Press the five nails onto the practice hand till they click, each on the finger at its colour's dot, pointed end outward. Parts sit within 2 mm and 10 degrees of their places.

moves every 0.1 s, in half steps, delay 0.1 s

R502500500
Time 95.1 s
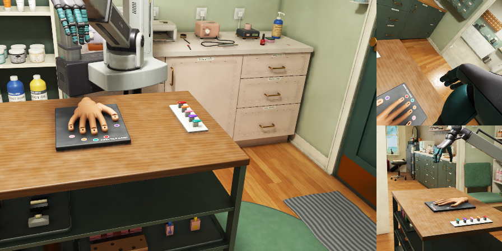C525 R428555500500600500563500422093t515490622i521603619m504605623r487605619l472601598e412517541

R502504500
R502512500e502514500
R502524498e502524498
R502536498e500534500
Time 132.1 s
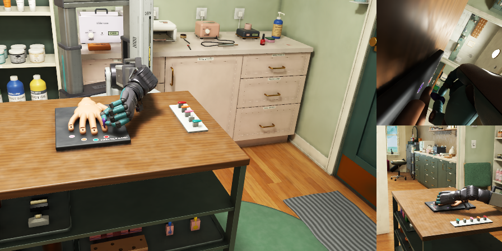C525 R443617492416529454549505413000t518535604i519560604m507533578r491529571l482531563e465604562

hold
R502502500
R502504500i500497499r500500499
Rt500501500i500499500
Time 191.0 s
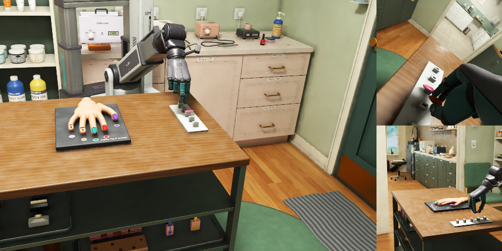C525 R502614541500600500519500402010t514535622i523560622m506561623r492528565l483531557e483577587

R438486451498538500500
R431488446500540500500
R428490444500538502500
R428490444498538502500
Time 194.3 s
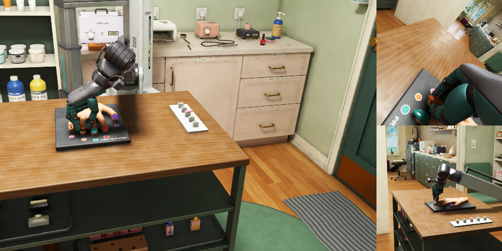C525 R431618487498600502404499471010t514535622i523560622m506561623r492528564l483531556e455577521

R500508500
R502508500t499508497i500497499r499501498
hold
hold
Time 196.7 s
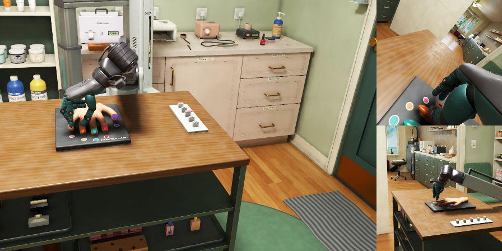C525 R427615487486599495406485469018t515531622i523563623m506565623r492530575l482531566e456578525

R502516500r500501503l500500504
R502518500l500500504
R500520498
R497520496t499497502
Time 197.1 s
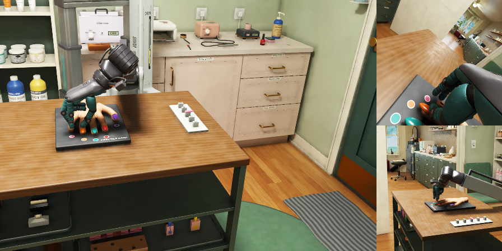C525 R427617488486599495406485469016t516534621i523564623m506565623r492531578l482532570e456580525

R497520496t499496502
Rt498495503
Rt498494503
Rt498493503
R500510498502494502500t498491503i500501500m500501500
R506494501502484502500t498490503
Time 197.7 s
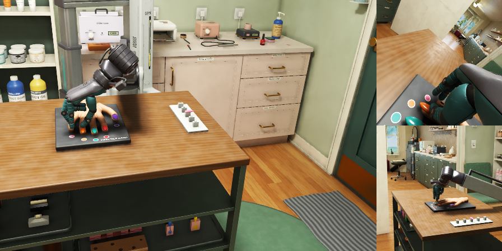C525 R427617488486599495406486468015t516534621i523564623m506565623r492532578l482532570e456580525

R520478510502474500500t497489503
R539462523502466498500t499495501
R557458534502462498500t500502499
R573466541502460498500t501505499
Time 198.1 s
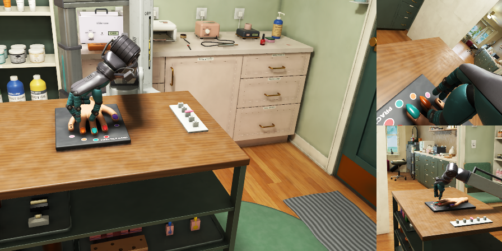C525 R433611491489599494415487449026t514525623i523565623m506566623r492532578l482532570e457576532

R580474546502462498500t501504499
R584482545501462496500
R584490547503462495500
R584496547504462497500
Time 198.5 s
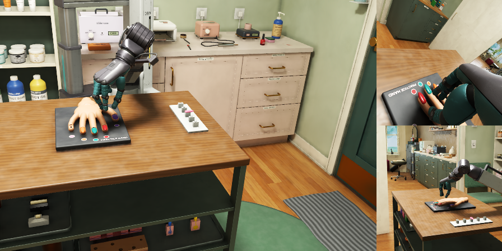C525 R450606501493599492433489427021t515529622i523565623m506566623r492532578l482532570e464570548

R584500547504462497500
R584504545506462497500
R584506545506462497500
R586508545504460497500
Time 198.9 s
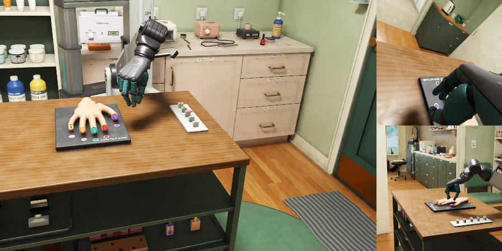C525 R468606511496600493456492410021t515529622i523565623m506566623r492532578l482532570e472570561

R584510545504460497500
R584514545506462497500
R584518545506462497500
R584520545506462497500
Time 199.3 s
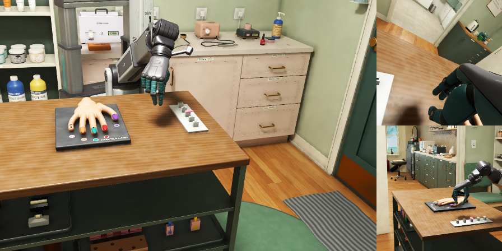C525 R487608521499600495484495401021t515529622i523565623m506566623r492532578l482532570e479571571

R579522542506462499500
R570524536506460499500
R556524528506464499500
R543522522504468499500
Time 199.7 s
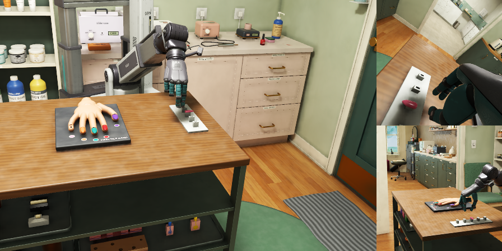C525 R503613530500600498513498401021t515529622i523565623m506566623r492532578l482532570e485575577

R531518514504474499500
R520514508502482500500
R511510504502490500500
R504506501
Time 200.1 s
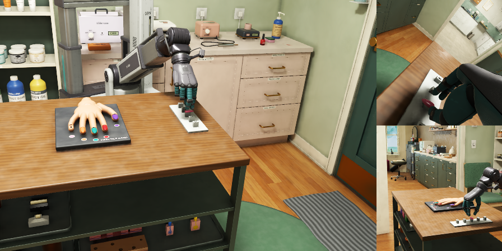C525 R509616534499600500529500404021t515529622i523565623m506566623r492532578l482532570e487578579

hold
hold
R500508498
R502514498500502498500
R502518498
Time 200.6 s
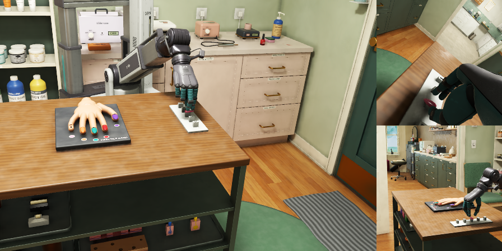C525 R509617534500600500530500405021t515529622i523565623m506566623r492532578l482532570e487578579

R500518498
R500514498
R500508498
R500504498
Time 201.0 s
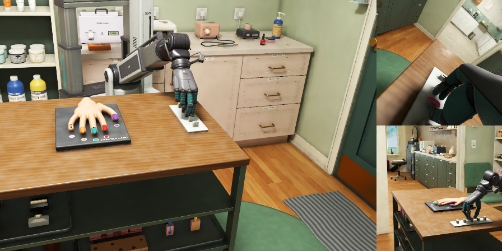C525 R509621534501600500529500404021t515529622i523565623m506566623r492532578l482532570e487582579

hold
hold
R500502500
R500504500t500503500i500496500m500497500
Rt500506500i500493499m500494500
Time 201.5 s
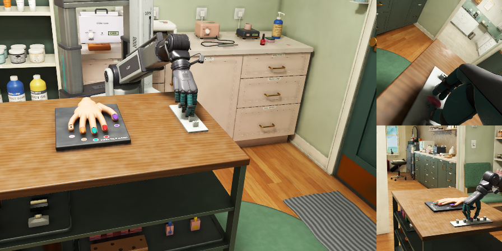C525 R509621534501600500529500404021t515529622i523565623m506566623r492532578l482532570e487582579

hold
Rt500505500i500495499m500494500
Rt500502500i500496499m500494500
Rt500502499i500499500m500498499
